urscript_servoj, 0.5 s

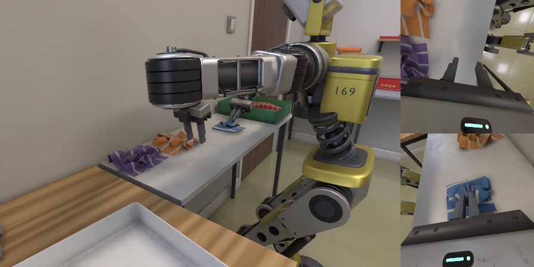R joints 40 60 -55 83 -53 68 -91, 436 -233 46, 1 83 -55, 100 -1 0, 8. L joints 95 78 -101 135 -86 73 -35, 303 230 123, 0 -24 -97, -100 1 0, 40. Torso joints 335. Base. Camera -150 805 413, 57 -74 -35, -79 -61 1
servoj([0.6940, 1.0518, -0.9513, 1.4476, -0.9213, 1.1904, -1.5894]) # right
rq_move(236) # right
servoj([1.6637, 1.3690, -1.7682, 2.3593, -1.4936, 1.2789, -0.6122]) # left
rq_move(162) # left
set_torso([0.335])
set_base([0.000, 0.000, 0.0000])

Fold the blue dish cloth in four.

servoj([0.7928, 1.0757, -0.9849, 1.6140, -1.0519, 1.1496, -1.3578]) # right
rq_move(241) # right
set_base([0.000, 0.000, 0.0001])
